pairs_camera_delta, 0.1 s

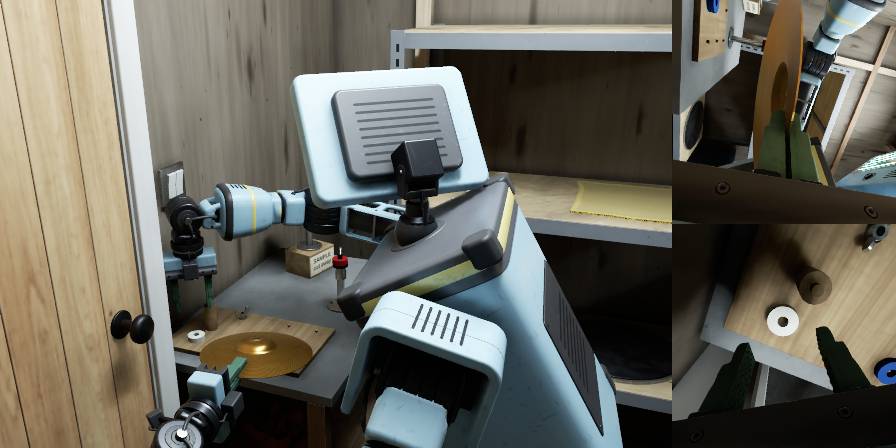R -314 176 1402, 2 94 35, 96 -11 25, 56. L -162 240 1065, 30 -39 87, -5 -92 -39, 1. Base. Camera 726, -2 -94 -33

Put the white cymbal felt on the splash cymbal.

R: position x=-6 y=+12 z=+2 rotation rx=+0.1 ry=+1.1 rz=+0.3 | L: position x=+0 y=-1 z=+0 rotation rx=+0.3 ry=+0.0 rz=-0.1 grip=-1 | base forward=+0 left=+0 turn_left=+0.0
